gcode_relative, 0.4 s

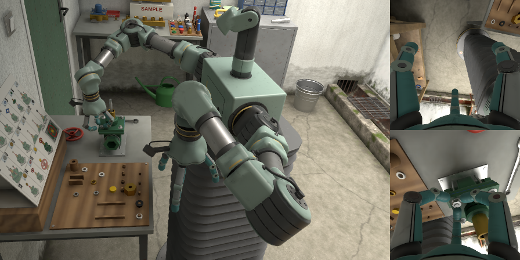R 452 -344 113, -11 -7 -99, -81 -57 13, 26, tips 0 -19 132, 15 11 132, -19 17 133. L 278 298 366, 0 0 -100, 50 -87 0, 142, tips 0 82 147, 71 -41 147, -71 -41 147. Base. Camera 486 890 967, -29 -77 -57, -95 29 9

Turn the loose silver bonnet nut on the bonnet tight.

T1 G91 G1 X-28.2 Y4.4 Z-0.1 A0.0 B0.0 C0.0 S22.0
T1 M100 (thumb) 0.0 -1.3 0.9
T1 M100 (index) 1.8 -0.9 0.2
T1 M100 (middle) 0.6 -0.6 -0.3
T2 G91 G1 X1.0 Y0.1 Z-0.3
M100 (base) 1.1 -0.9 0.1
